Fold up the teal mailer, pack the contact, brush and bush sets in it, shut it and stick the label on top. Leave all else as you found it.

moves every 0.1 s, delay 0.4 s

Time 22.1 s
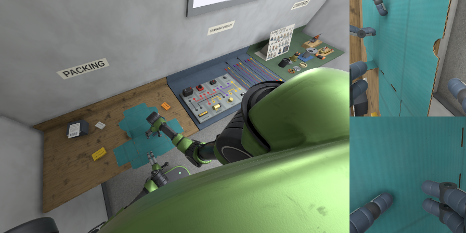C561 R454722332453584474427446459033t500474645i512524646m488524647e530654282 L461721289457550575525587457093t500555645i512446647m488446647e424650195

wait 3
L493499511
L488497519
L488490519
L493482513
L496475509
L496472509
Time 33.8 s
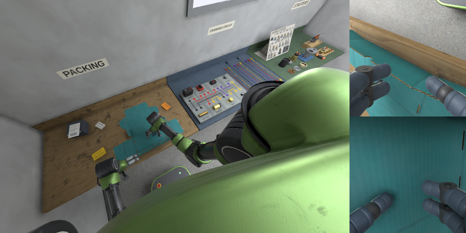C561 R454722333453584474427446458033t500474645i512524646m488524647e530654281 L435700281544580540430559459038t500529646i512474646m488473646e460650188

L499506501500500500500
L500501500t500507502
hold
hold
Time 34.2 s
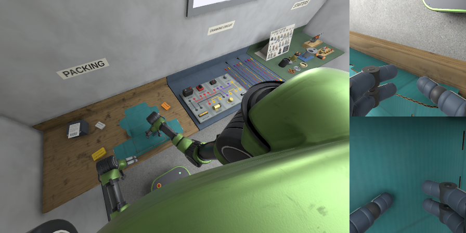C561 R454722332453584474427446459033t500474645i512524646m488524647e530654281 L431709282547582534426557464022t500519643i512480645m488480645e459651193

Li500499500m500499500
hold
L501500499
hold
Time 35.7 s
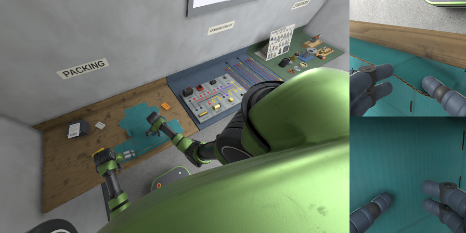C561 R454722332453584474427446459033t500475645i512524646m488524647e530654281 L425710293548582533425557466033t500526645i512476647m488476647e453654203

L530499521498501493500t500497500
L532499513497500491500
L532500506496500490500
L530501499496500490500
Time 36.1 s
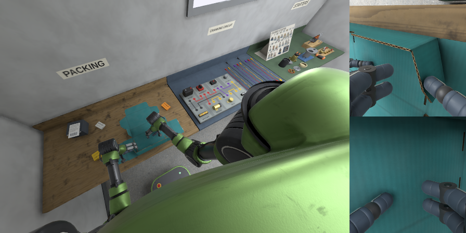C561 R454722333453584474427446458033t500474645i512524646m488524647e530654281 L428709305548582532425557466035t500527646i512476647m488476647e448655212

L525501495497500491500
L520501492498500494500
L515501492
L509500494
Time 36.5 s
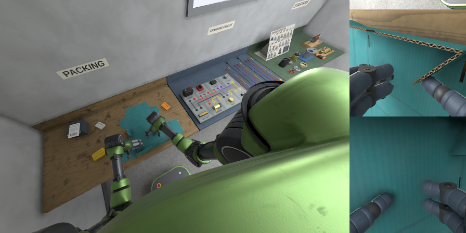C561 R454722332453584474427446458033t500474645i512524646m488524647e530654281 L439708309556578529431563464033t500525646i512476647m488476647e446656217

L505500496500500499500
hold
hold
L500500500
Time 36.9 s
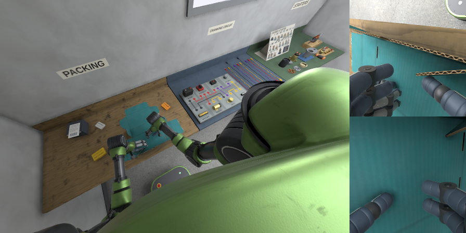C561 R454722332453584474427446458033t500475645i512524646m488524647e530654281 L445709307560575527435566463033t500525646i512476647m488476647e446656215

hold
Lt500500499
hold
Lt500501500
Lt500501500
L495499501
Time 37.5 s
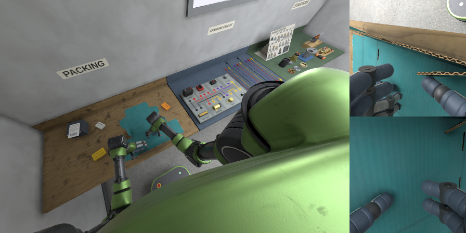C561 R454722332453584474427446458033t500475645i512524646m488524647e530654281 L446709306561574527436567463032t500525646i512476647m488476647e446656215

Rt500483503 L483499505
L472498507501500503500
L468498505503500509500
L469496500505500514500t500501501
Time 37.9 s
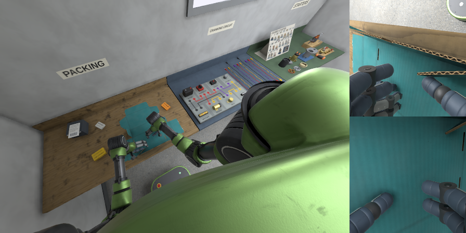C561 R454722332453584474427446458033t500475645i512524646m488524647e530654281 L446709306561574527436567463033t500525645i512476647m488476647e446656215

L471492493505500515500
L471485486506500513500
L469477480509499510500t500499500
L464477478508499506500
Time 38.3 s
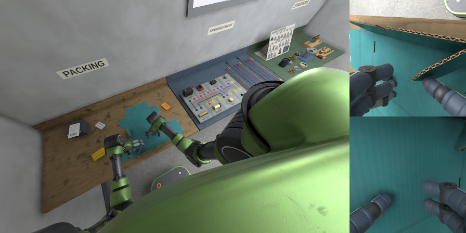C561 R454722332453584474427446458033t500475646i512524646m488524647e530654281 L439708308559576528434565463033t500525645i512476647m488476647e446656217

L454487480502500502500
L445499484496500498500
L439508486491500496500
L439514487491500495500
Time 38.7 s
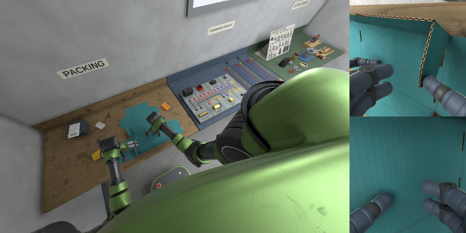C561 R454722332453584474427446458033t500474646i512524646m488524647e530654281 L428704305547581534425557468034t500526646i512476647m488476647e448655212

L443520487491500496500
L450529486493500497500
L459540485
L470540486
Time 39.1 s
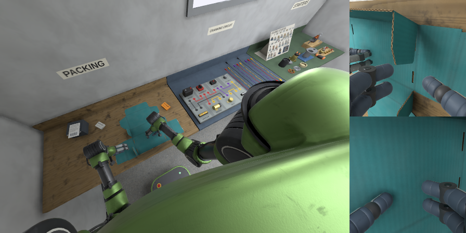C561 R454722333453584474427446458033t500474646i512524646m488524647e530654281 L412702300547581534425557467033t500526646i512476647m488476647e447656216

L483529491
hold
Rt500484502
hold
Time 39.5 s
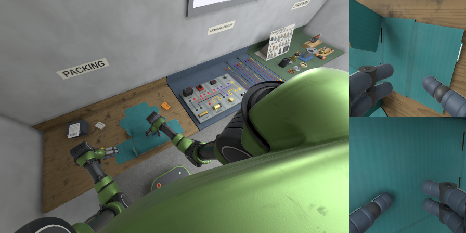C561 R454722332453584474427446458033t500474646i512524646m488524647e530654281 L395711295551582527427558463033t500526646i512476647m488476647e439655225

hold
L501509502
L501516504
L504516505
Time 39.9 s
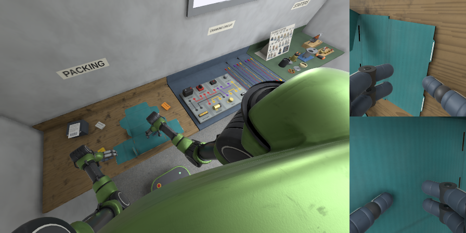C561 R454722332453584474427446458033t500474646i512524646m488524647e530654281 L390718293551582527427557462033t500526646i512476647m488476647e437655226

L506509505
L509503505
L510501505t500501500
L508499504
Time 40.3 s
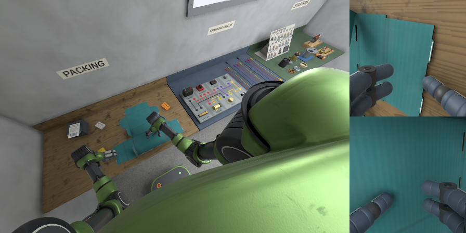C561 R454722332453584474427446458033t500474645i512524646m488524647e530654281 L390720294551582526427557462033t500526646i512476647m488476647e437655226

L506497503
L505495502
L505492501
L505488501t500497500
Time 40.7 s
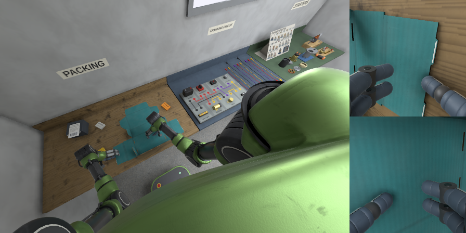C561 R454722332453584474427446458033t500474645i512524646m488524647e530654281 L392722295550582526427557462033t500525645i512476647m488476647e437655226

L506485502t500495499
L507482503t500493499
L509480504t500492499
L510480505t500490498
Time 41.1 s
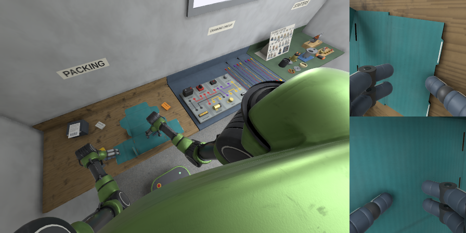C561 R455722333453584474426446458033t500474645i512524646m488524647e530654281 L393721296550582526427557462037t500530646i512476647m488476647e438655226

L513480506t500489498
L515482507t500488498
L516483508
Rt500485503 L517487509t500489498
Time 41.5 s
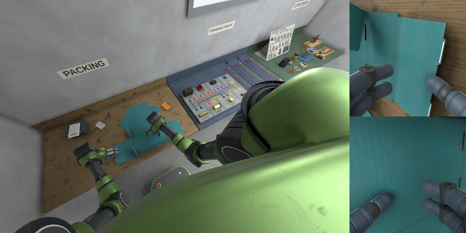C561 R455722333453585474426447458034t500474645i512524646m488524647e531654281 L394716296550583526427556462039t500531646i512476647m488476647e439655226

L516491508t500491498
L513495506
Rt500486503 Lt500498500
Lt500501501
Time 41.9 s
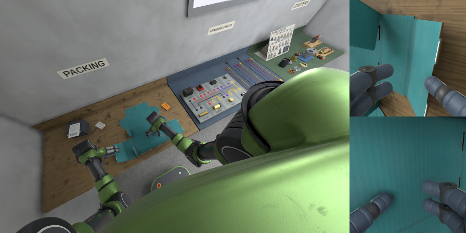C561 R455722333453585474426447458034t500474645i512524646m488524647e530654282 L397709298549583526426556462034t500526645i512476647m488476647e439655225

Lt500504502
Lt500505502
Lt500506502
L501501500t500507502
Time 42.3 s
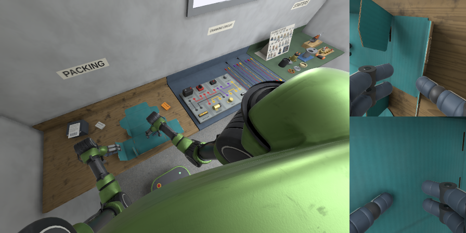C561 R454722333453584474427446458033t500474645i512524646m488524647e530654281 L401706300550583526427556462025t500518643i512476647m488476647e440655225

L495500497t500507502
L490498494501500500500t500507502
L497492497505500502500
R502506495500500501500 L511485503509501504500t500501500
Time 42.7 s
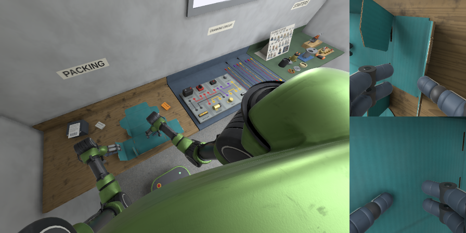C561 R454722333453584474427446458033t500474646i512524646m488524647e530654281 L401706300550582526427557462028t500520644i512476647m488476647e440655225

R502494494506501502500 L530481512511501506500t500498499
R503480493512502503500t500484502 L544480521511501507500
R504467493517503503500 L553484527510500508500
R505459494519504504500t500495500 L557488530509500507500
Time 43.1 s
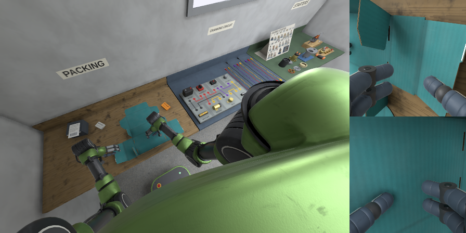C561 R455722332453584474426446458032t500475646i512524646m488524647e530654281 L398705298550582527427557463035t500528646i512476647m488476647e440655224

R512459495516503504500t500510498 L558492532508499507500
R520463496512502504500t500513498 L556495534507499506500
R533469499505501504500t500512498 L554499537504499505500
R543474500500500504500 L552504539501500503500
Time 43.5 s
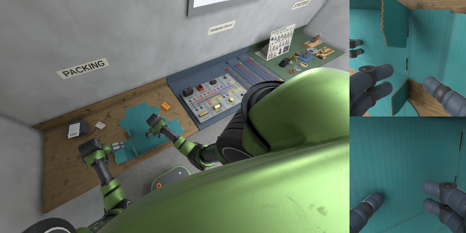C561 R455717331451586484427450454046t500461648i512524646m488524647e535655275 L410700304544582537422555470034t500526645i512476647m488476647e446656217

R551477501497499504500 L549509541499500502500
R554480499495499504500 L544516539497500501500
R552488489494499503500 L534527531494499499500
R549498478493499501500 L523538522492500497500
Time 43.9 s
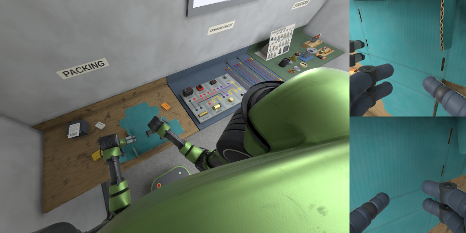C561 R460704330448585499427454449036t500471646i512524646m488524647e544656268 L428698315537582543418551473034t500526645i512476647m488476647e447655214

R546505470492499499500 L512547512490500495500
R544508467491499498500 L505550506490500495500
R542510469491499498500 L500544502493500496500
R538512472491500498500 L499535500
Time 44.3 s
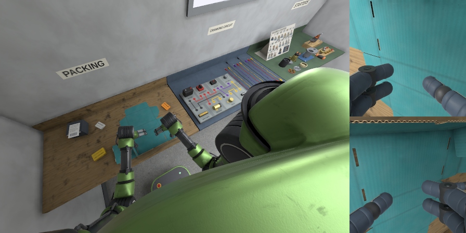C561 R477698329444583494430449451033t500474646i512524646m488524647e551655259 L443703328535584541417549471034t500526645i512476647m488476647e445655224

R530517480493500499500 L499522499
R520523488 L500511499
R510529498
R503530505 Lt500505502
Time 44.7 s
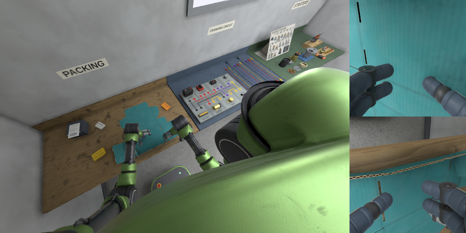C561 R491700320445582486430445455033t500474646i512524646m488524647e557652248 L446718331540586532420549466034t500526645i512476647m488476647e444654234

R500523506
Lt500507503
Lt500508503
Lt500509503
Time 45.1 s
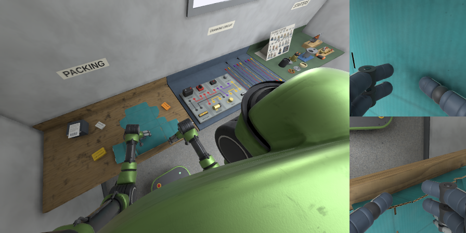C561 R499707315445581481429443458033t500474646i512524646m488524647e557651242 L445723332540586531420549466029t500521644i512476647m488476647e444654236

R500500500 Lt500510503
Lt500511504
R499498507 Lt500512504
R497494518
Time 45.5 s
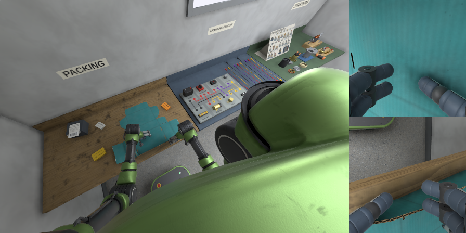C561 R499712316445581481429443458033t500474646i512524646m488524647e557651243 L445723331540586531420549465029t500521644i512476647m488476647e444654235

R492491528 Lt500513503
R484489532 Lt500513503
R476489530 Lt500514503
R469489524
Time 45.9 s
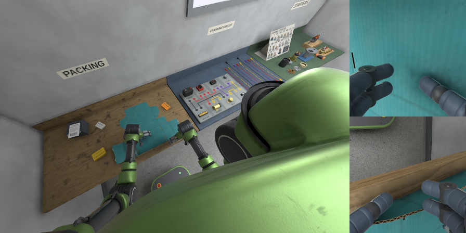C561 R499712317445582481429443458033t500474646i512524646m488524647e556651244 L445722332540586531420549466030t500522645i512476647m488476647e444654236

R465490515t500501500 Lt500515503
R461492506 L502506499500500499500
R461494497497499501500 Lt500516503
R463497490494499502500
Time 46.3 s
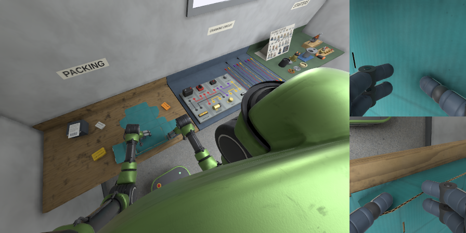C561 R495709326445581481429443458034t500474646i512524646m488524647e551654252 L445722332540587531420549465030t500522645i512476647m488476647e444654236

R468499484491499502500t500503499 Lt500516503
R474502479489500503500 Lt500517503
R480503476489500503500t500503499
R487505476490500502500
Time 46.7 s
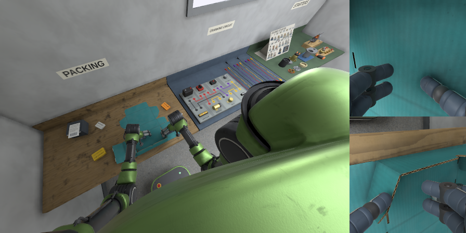C561 R483707329446582480429443459035t500473646i512524646m488524647e548655261 L445722332540587530420549465031t500523645i512476647m488476647e444654236

R493505479493500502500 Lt500518503
R497504483495500501500t500501500
R499503488 Lt500519502
hold
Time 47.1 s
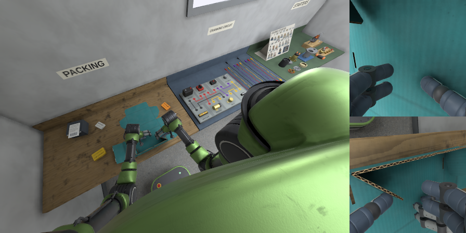C561 R474707323443577471431437465033t500475645i512524646m488524647e546655265 L446722332540587530420549465031t500524645i512476647m488476647e444654236

hold
R499500499t500500501 L500507498
Rt500499501 Lt500519503
hold
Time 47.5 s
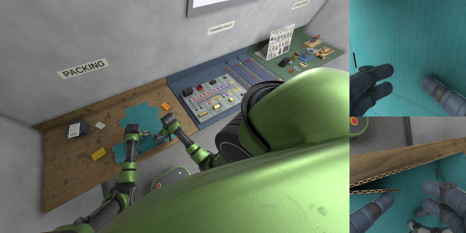C561 R472708317442574466432433469032t500476645i512524646m488524647e547655264 L446722332540586530420549465032t500524645i512476647m488476647e444654236

hold
Rt500499500
hold
R499501500
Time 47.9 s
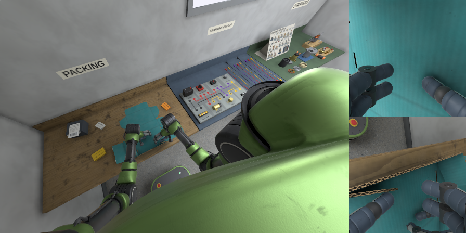C561 R472708316442574466432433469032t500476646i512524646m488524647e547655264 L446722332540586531420549465033t500525645i512476647m488476647e444654236

Rt500499500
Lt500520504
Rt500499500
hold
Lt500520503
hold
R500500503
R504496514501500500500
R508492525503500500500
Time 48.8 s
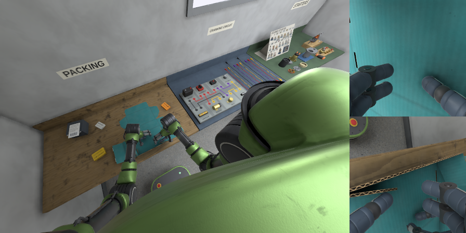C561 R471708316442574466432433469033t500474646i512524646m488524647e547655264 L446722332540586531420549465033t500525646i512476647m488476647e444654236

R513488528509500499500
R517485523515500498500 Lt500521502
R519480510515500500500
R520477495512500504500
R518481475506500506500
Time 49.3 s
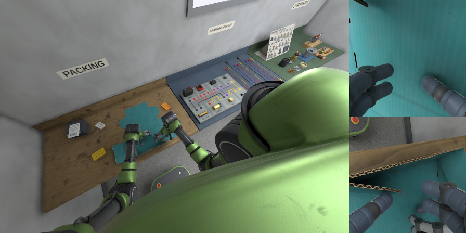C561 R473707321442575468432434468033t500474646i512524646m488524647e546655265 L446722332540586531420549465033t500525646i512476647m488476647e444654236

R514489458502500507500
R509502452499500506500
R504514455498499506500
R498528470497499505500
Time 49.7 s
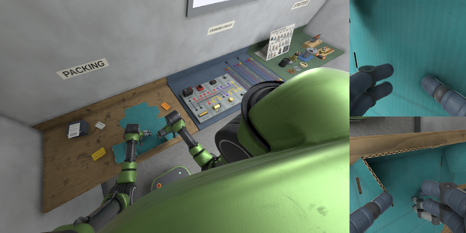C561 R479701324441578479433439458033t500474646i512524646m488524647e549655260 L446722332540586530420549465033t500525646i512476647m488476647e444654236

R493537484496499504500
R490529500
R489514511
R489500517
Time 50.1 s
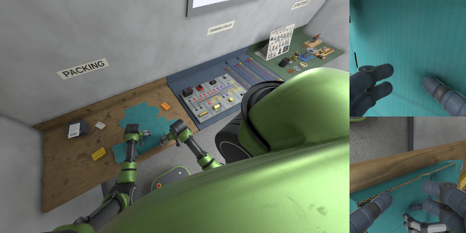C561 R482701310436574479437434458033t500474646i512524646m488524647e559652248 L446722332540586531420549465033t500526646i512476647m488476647e444654236

R489495519
R491495516t500501500
R492496513
R495497508
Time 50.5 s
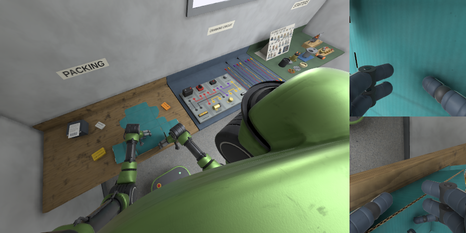C561 R479709309434571476440431460033t500474646i512524646m488524647e560652248 L446722332540586531420549465033t500526646i512476647m488476647e444654236

hold
R503500497
R510499493
R524494499501500498500
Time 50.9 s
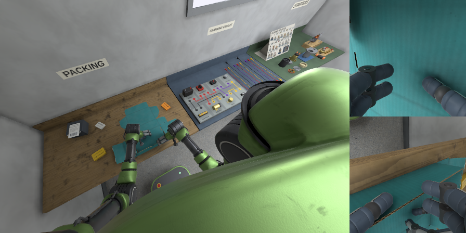C561 R477708314434571476440431460033t500474646i512524646m488524647e556653252 L446722332540586531420549465033t500526646i512476647m488476647e444654236

R535488512502501496500
R540486526503501494500 Lt500521502
R536487537503501493500
R527492547502501493500
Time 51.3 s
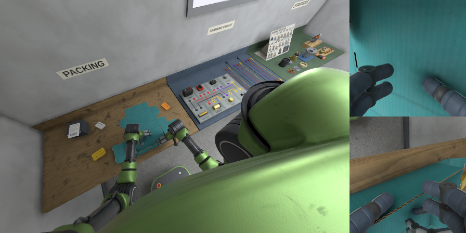C561 R478708313434572476440431460033t500475646i512524646m488524647e556653252 L446722332540586531420549465033t500525645i512476647m488476647e444654236

R517498555501500493500
R508504560500500494500
R501509561499500494500
R492514559498501495500
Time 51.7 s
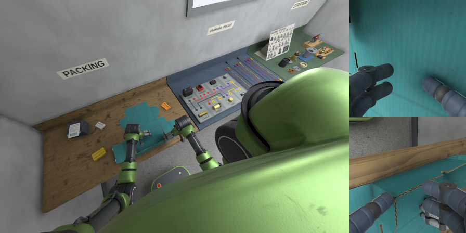C561 R491703322438576479435436458033t500475646i512524646m488524647e554653249 L446722332540586531420549465034t500526645i512476647m488476647e444654236

R485519557498501495500
R479522555497501496500
R476524554497500496500
R475524552497500497500
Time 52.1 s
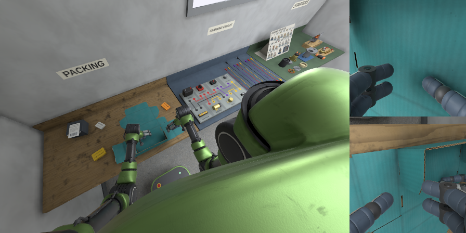C561 R494705340443580479431440459033t500475646i512524646m488524647e545655263 L446722332540586531420549465033t500526645i512476647m488476647e444654236

R476524548497500497500
R481522539 Lt500521503
R485520529
R490518519
